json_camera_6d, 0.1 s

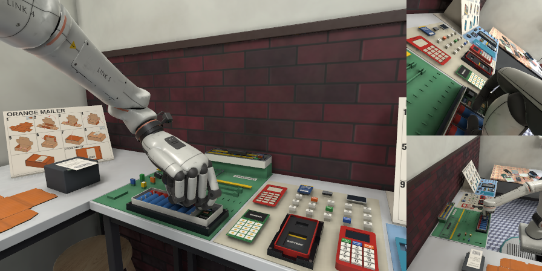R -24 173 588, 9 98 20, 85 3 -52, 4, tips 24 49 154, 25 84 156, 9 64 90, -15 60 80, -31 59 72. Base. Camera 309, -3 -98 -20
{"arm": {"position": [-0.024, 0.173, 0.588], "rotation": [0.518, -0.215, 0.828, 0.851, 0.027, -0.525], "gripper": 0.004, "thumb": [0.024, 0.049, 0.154], "index": [0.025, 0.084, 0.156], "middle": [0.009, 0.064, 0.090], "ring": [-0.015, 0.060, 0.080], "little": [-0.031, 0.059, 0.072]}, "base": [0.000, 0.000, 0.000]}

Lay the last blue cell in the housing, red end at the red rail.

{"arm": {"position": [-0.024, 0.173, 0.588], "rotation": [0.518, -0.215, 0.828, 0.851, 0.027, -0.525], "gripper": 0.006, "thumb": [0.024, 0.047, 0.155], "index": [0.025, 0.085, 0.156], "middle": [0.009, 0.064, 0.090], "ring": [-0.015, 0.061, 0.080], "little": [-0.031, 0.059, 0.072]}, "base": [0.000, 0.000, 0.000]}
